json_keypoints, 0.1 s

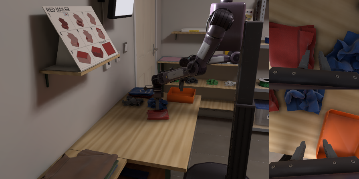R 325 -179 912, 9 0 -100, 31 -95 2, 48. L 466 9 816, -1 7 -100, 29 -96 -7, 25. Base. Camera 82 1639 1512, 31 -90 -32, -95 -31 -2
{"right": {"points": [314.8, -179.8, 1031.3, 314.8, -147.0, 911.0, 335.6, -211.8, 912.6]}, "left": {"points": [467.5, 0.9, 936.1, 472.1, -12.6, 814.9, 459.3, 30.0, 817.9]}, "base": [0.0, 0.0, 0.000]}

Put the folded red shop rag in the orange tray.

{"right": {"points": [314.8, -179.6, 1031.4, 314.7, -146.9, 911.0, 335.5, -211.7, 912.6]}, "left": {"points": [467.5, 0.6, 945.1, 474.4, -21.1, 824.8, 460.5, 25.1, 825.4]}, "base": [0.0, 0.2, 0.000]}
